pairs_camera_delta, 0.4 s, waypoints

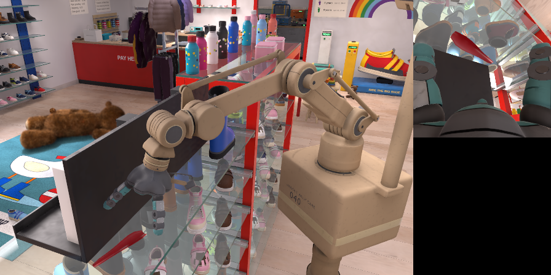R -161 177 841, -31 91 27, -32 17 -93, 133, tips 0 -80 120, 70 40 120, -70 40 120. Camera 1879, 0 -91 -41

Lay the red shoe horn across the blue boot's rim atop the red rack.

position x=+12 y=+41 z=+30 rotation rx=+5.3 ry=+4.7 rz=-11.7
